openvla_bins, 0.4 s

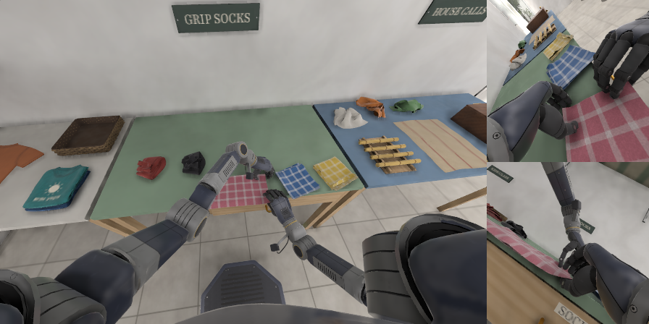R 106 163 733, -37 -24 90, -25 -90 -35, 16, tips 15 32 124, 21 64 125, 4 63 125, -13 61 121, -28 63 109. L 95 74 796, 3 61 79, -98 18 -10, 39, tips 15 -20 124, 21 -74 125, 4 -74 125, -12 -75 122, -27 -77 109. Base. Camera 1491, 0 -61 -79

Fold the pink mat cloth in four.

128 127 126 133 125 128 49 128 128 128 128 128 128 128 128 128 128 128 128 128 128 128 128 129 129 128 128 128 106 128 129 129 128 128 128 128 128 128 128 128 128 128 128 128 128 128 128
